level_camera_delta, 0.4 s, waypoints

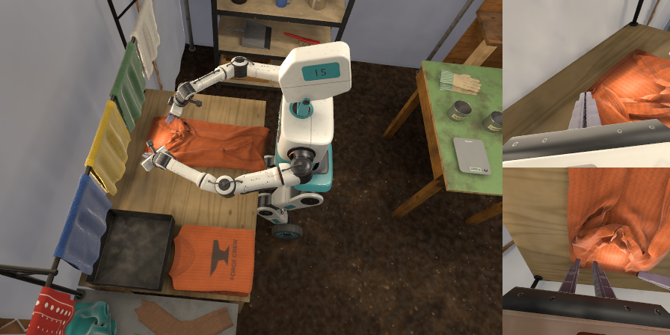R -337 1422 997, -45 89 6, -14 -1 -99, 29. L -439 1476 802, -53 71 47, 67 0 75, 3. Base. Camera 2304, 5 89 45, 100 -6 0

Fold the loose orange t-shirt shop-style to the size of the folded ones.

R503501496500504499500 L500500500500500500497
